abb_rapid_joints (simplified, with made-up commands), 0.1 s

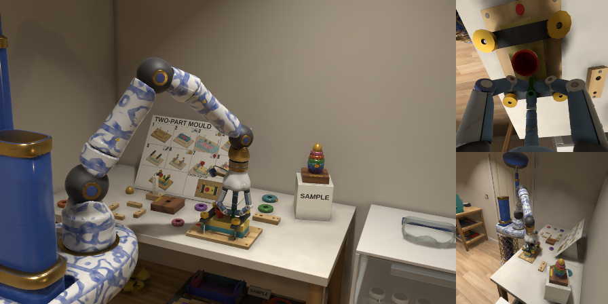R joints 40 28 -2 104 3 50 -4, 398 -288 75, -1 4 -100, 77 -64 -4, 9, tips 0 -14 132, 10 6 132, -10 5 132. Torso joints 533. Base. Camera -926 -797 708, 89 36 -29, 39 -92 4
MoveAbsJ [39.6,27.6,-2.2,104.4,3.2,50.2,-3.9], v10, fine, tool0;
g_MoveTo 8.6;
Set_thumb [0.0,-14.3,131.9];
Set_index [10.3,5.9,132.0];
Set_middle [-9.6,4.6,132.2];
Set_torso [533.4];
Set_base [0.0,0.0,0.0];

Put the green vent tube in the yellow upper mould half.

MoveAbsJ [39.5,27.5,-2.2,104.4,3.3,50.2,-3.7], v10, fine, tool0;
g_MoveTo 10.3;
Set_thumb [0.0,-15.3,131.9];
Set_index [11.4,5.7,132.0];
Set_middle [-10.6,5.6,132.2];
Set_base [0.0,0.1,0.0];
